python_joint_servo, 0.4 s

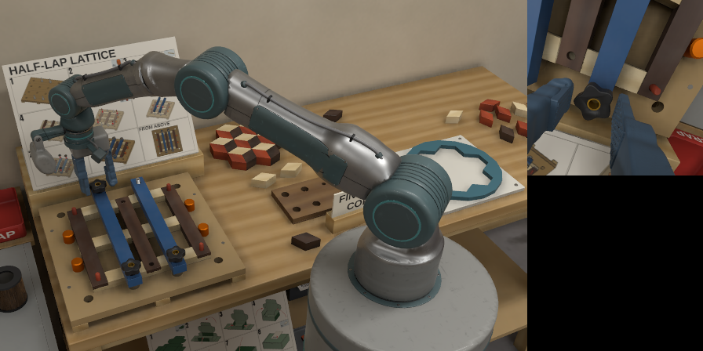R joints -37 67 49 0 63 32, 625 454 99, 1 0 -100, -9 100 0, 47. Torso joints 298. Base. Camera -655 604 1077, 72 -34 -60, -41 -91 2
arm.servo_j([-0.654, 1.176, 0.860, -0.005, 1.097, 0.565])
arm.gripper.move(0.047)
torso.move(0.298)
base.move(0.000, 0.000, 0.000)

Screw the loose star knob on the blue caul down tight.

arm.servo_j([-0.655, 1.106, 1.010, -0.001, 1.015, -0.375])
